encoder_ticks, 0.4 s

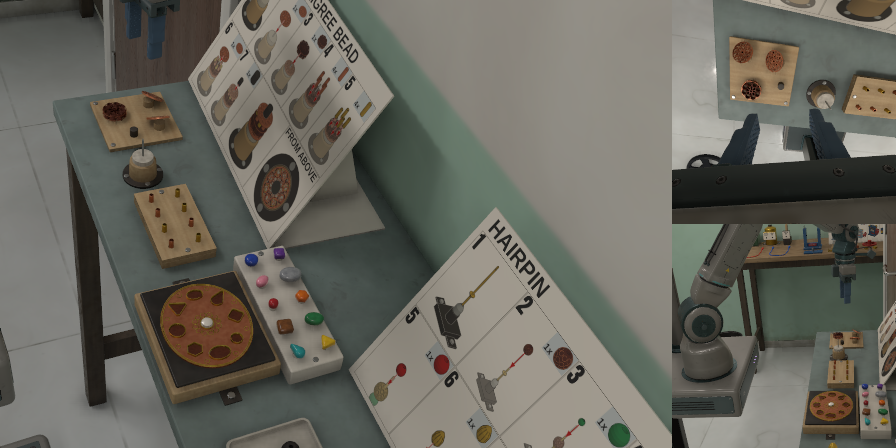R joints -25 30 16 96 -10 59 34, 472 312 186, -4 -4 -100, 20 -98 3, 50. Torso joints 563. Base. Camera 105 -792 984, 41 59 -70, 88 -45 15
1760,2388,2233,3135,1938,2717,2431,50,563,0,0,2048

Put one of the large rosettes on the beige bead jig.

1744,2523,2277,3004,1842,2807,2173,50,563,0,0,2048
